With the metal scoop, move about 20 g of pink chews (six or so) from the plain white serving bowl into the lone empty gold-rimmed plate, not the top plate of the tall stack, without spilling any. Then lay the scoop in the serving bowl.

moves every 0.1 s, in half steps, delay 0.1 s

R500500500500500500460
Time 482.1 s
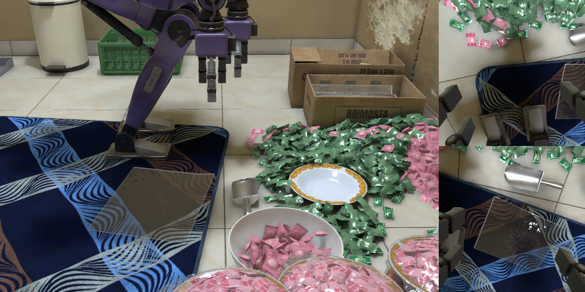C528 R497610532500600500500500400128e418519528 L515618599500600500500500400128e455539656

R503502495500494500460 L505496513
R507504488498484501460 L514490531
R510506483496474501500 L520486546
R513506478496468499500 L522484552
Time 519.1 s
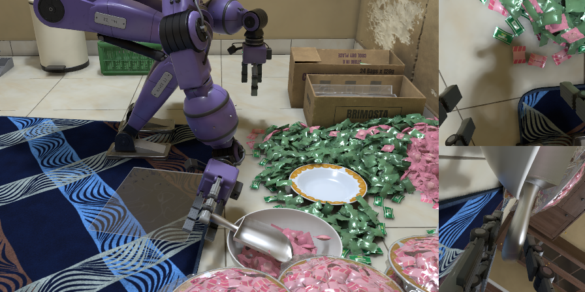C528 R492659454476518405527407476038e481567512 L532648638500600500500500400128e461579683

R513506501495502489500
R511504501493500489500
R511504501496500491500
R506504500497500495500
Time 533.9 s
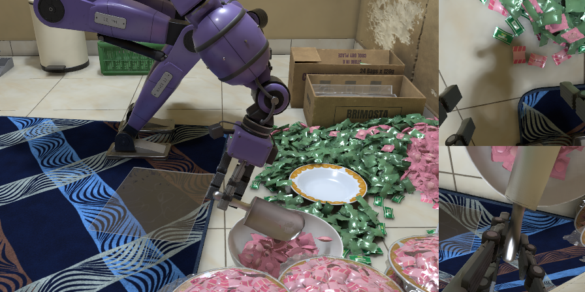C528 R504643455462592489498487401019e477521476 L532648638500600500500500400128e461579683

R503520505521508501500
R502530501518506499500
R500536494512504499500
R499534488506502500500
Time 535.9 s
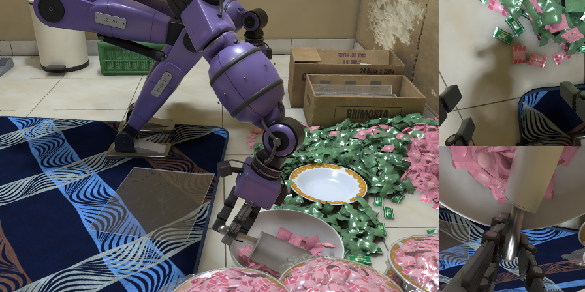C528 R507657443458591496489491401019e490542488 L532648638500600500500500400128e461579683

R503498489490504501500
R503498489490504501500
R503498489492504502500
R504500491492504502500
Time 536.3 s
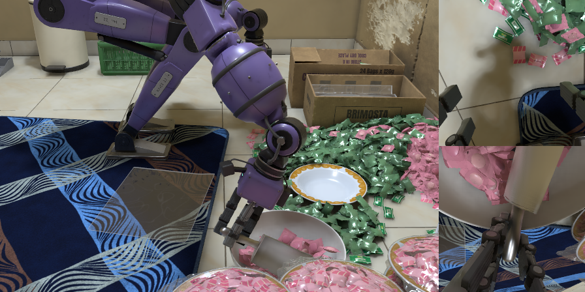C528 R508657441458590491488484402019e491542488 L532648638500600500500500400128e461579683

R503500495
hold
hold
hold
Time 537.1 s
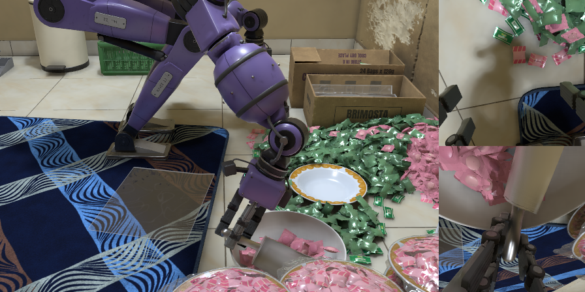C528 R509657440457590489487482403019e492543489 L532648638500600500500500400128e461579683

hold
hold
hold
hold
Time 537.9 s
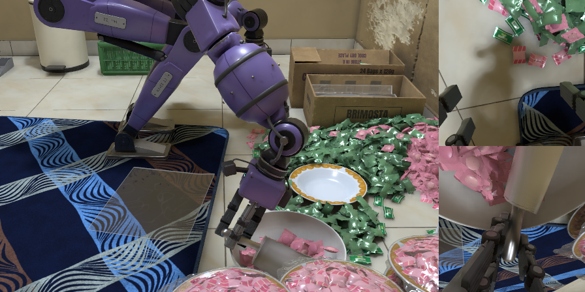C528 R508657440457590489487482403019e492543489 L532648638500600500500500400128e461579683

hold
hold
hold
hold
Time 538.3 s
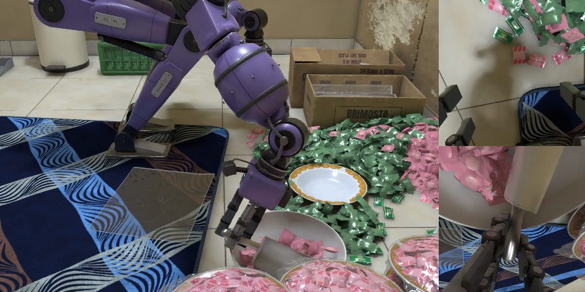C528 R509657440457590489487482403019e492543489 L532648638500600500500500400128e461579683

hold
hold
hold
hold
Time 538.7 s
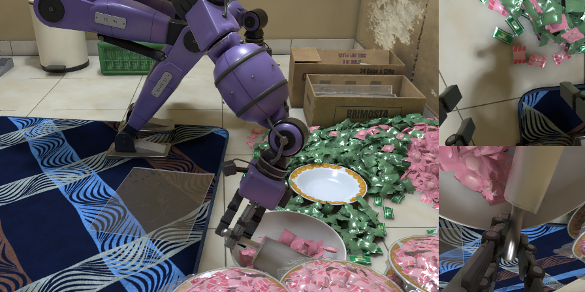C528 R509657440457590489487482403019e492542489 L532648638500600500500500400128e461579683

hold
hold
hold
hold
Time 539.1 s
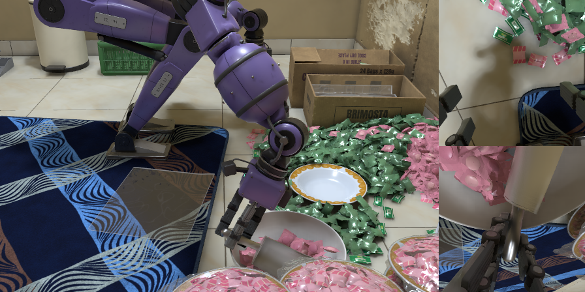C528 R509657440457590489487482403019e492542489 L532648638500600500500500400128e461579683

hold
hold
hold
hold
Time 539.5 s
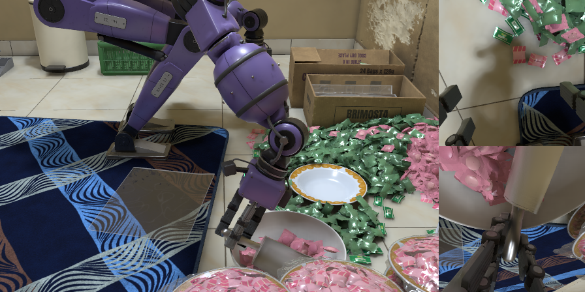C528 R508657440457590489487482403019e492542489 L532648638500600500500500400128e461579683

hold
hold
hold
hold
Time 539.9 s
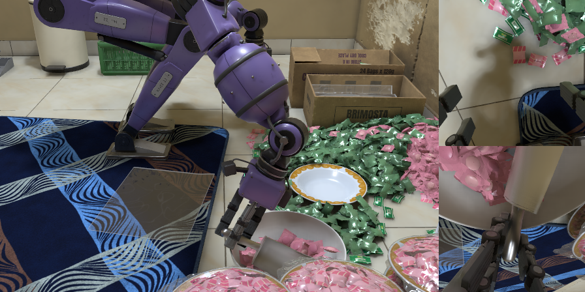C528 R508657440457590489487482403019e492542489 L532648638500600500500500400128e461579683

hold
hold
hold
hold
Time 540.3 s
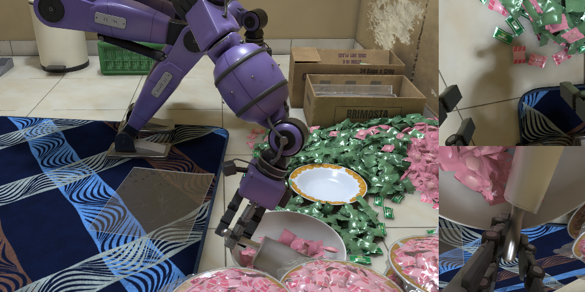C528 R508657440457590489487482403019e492542489 L532648638500600500500500400128e461579683

hold
hold
hold
hold
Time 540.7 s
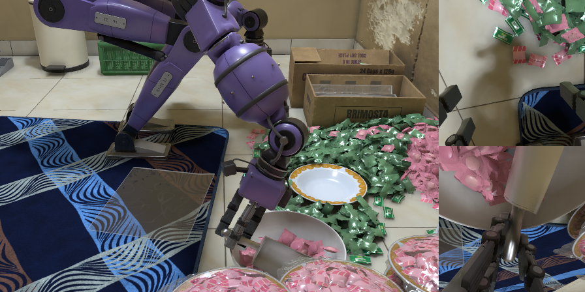C528 R509657440457590489487482403019e492542489 L532648638500600500500500400128e461579683

hold
hold
hold
hold
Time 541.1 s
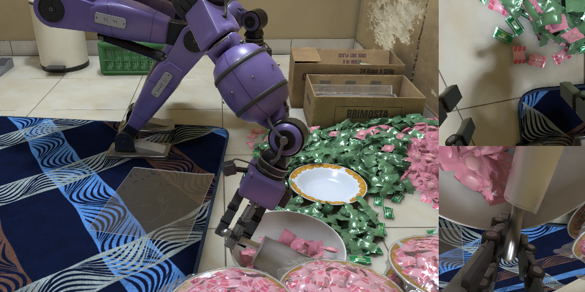C528 R508657440457590489487482403019e492542489 L532648638500600500500500400128e461579683

hold
hold
hold
hold
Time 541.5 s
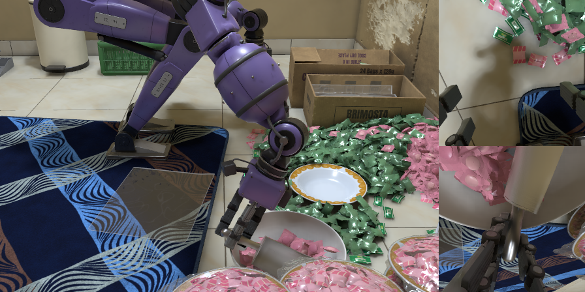C528 R508657440457590489487482403019e492542489 L532648638500600500500500400128e461579683

hold
hold
hold
hold
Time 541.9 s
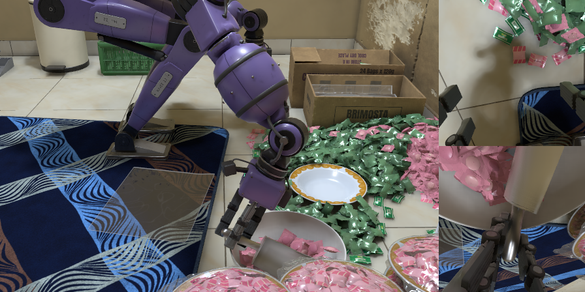C528 R508657440457590489487482403019e492542489 L532648638500600500500500400128e461579683

hold
hold
hold
hold
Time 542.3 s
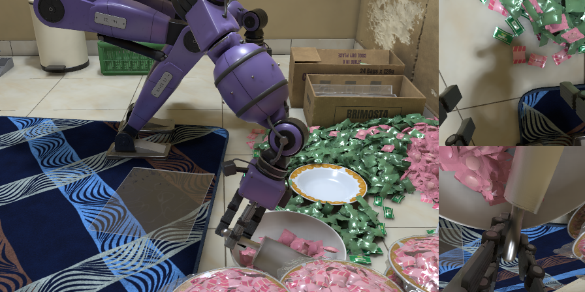C528 R508657440457590489487482403019e492542489 L532648638500600500500500400128e461579683

hold
hold
hold
hold
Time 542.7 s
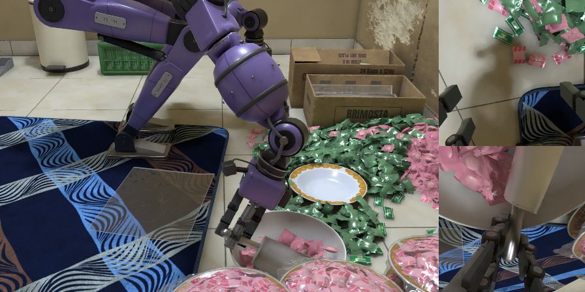C528 R508657440457590489487482403019e492542489 L532648638500600500500500400128e461579683

hold
hold
hold
hold
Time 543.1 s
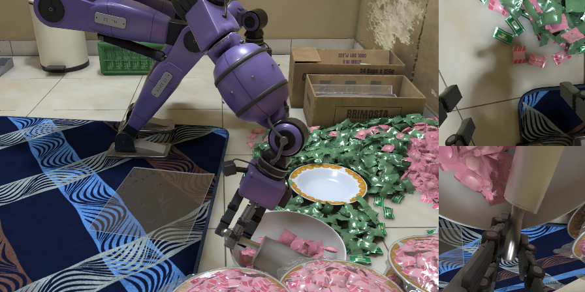C528 R508657440457590489487482403019e492542489 L532648638500600500500500400128e461579683

hold
hold
hold
hold
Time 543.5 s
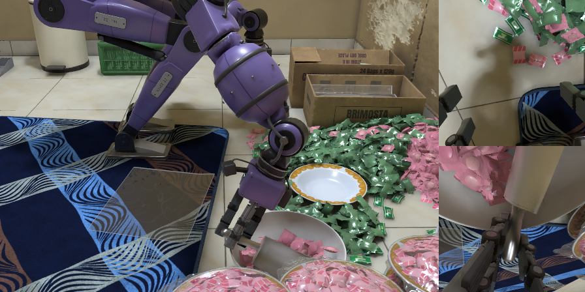C528 R508657440457590489487482403019e492542489 L532648638500600500500500400128e461579683

hold
hold
R501500496496502501500
R502500493492502502500
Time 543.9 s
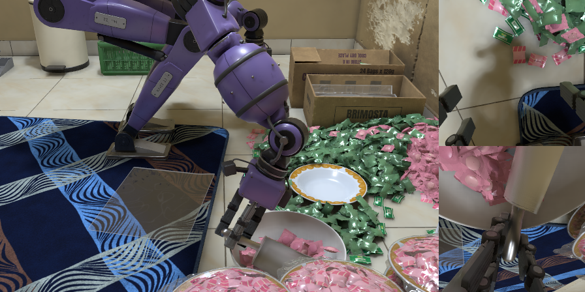C528 R508657440457590489487482403019e492542489 L532648638500600500500500400128e461579683

R502500491490502503500
R502498491491500504500
R504498491491502504500
R503500489491502504500
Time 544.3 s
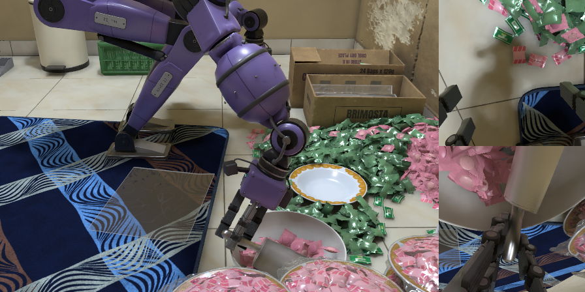C528 R509657438456588484489477403019e493543489 L532648638500600500500500400128e461579683

R503500489490502503500
R503498489488504503500
R503498489489504505500
R503500489489504505500
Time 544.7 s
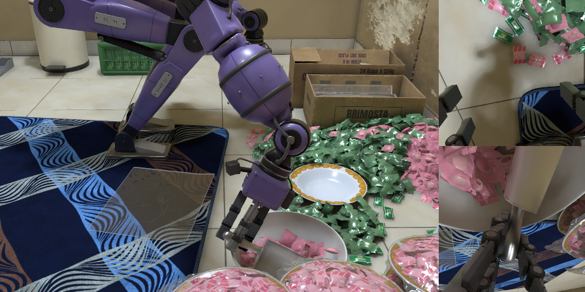C528 R509656437454586480490472404019e494543490 L532648638500600500500500400128e461579683

R501500489488502503500
R501498489488502503500
R502498491488502503500
R502498493488502503500
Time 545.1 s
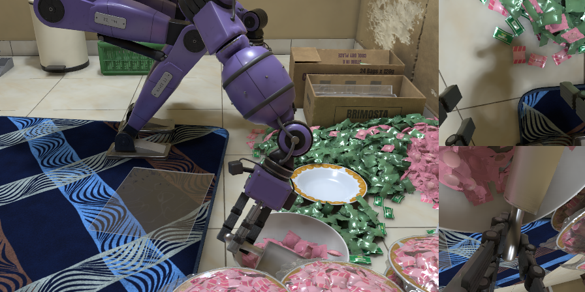C528 R510656435452584474492467406020e496544491 L532648638500600500500500400128e461579683

R504496493486500504500
R504496491486500504500
R502496491486500504500
R502496493486500502500
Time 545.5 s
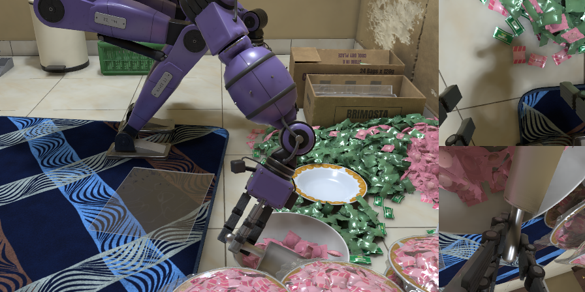C528 R510656434451581467496460408020e496544491 L532648638500600500500500400128e461579683

R503494495484500502500e508498500
R503494495484498502500
R502494493486498502500
R502494493486498502500
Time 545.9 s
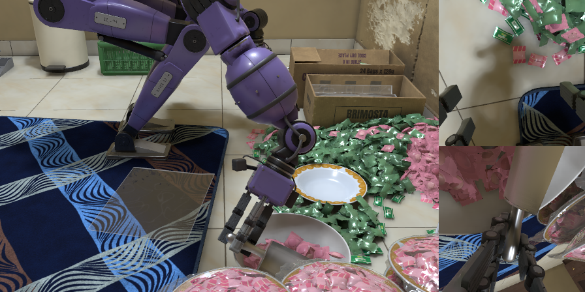C528 R511655434451576458499452412020e497544491 L532648638500600500500500400128e461579683

R503494495484498500500
R505494495484498500500
R503492495484496500500
R503492495484496500500
